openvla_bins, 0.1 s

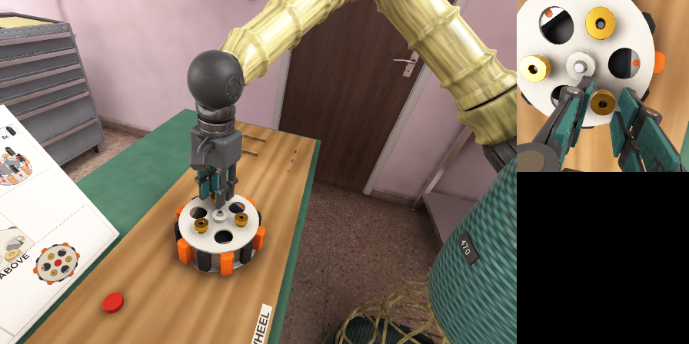R -88 41 522, -10 79 60, -84 -39 37, 30. Camera 463, 10 -79 -60

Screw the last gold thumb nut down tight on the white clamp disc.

128 127 129 131 95 103 69
